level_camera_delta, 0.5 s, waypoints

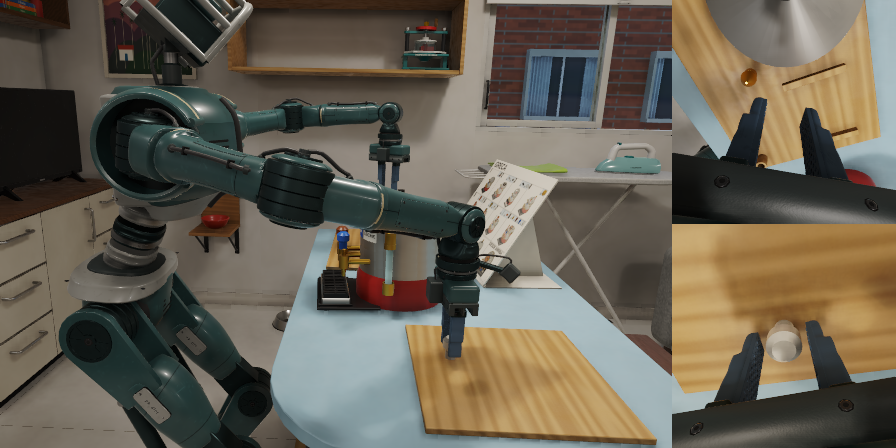R 202 391 771, 0 100 0, 2 0 -100, 38. L 156 236 1443, 0 100 0, 80 0 -60, 31. Base. Camera 428, 0 24 97, 100 -2 0

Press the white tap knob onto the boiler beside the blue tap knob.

R500500500500501500479 L501501500500500500500 B500500500
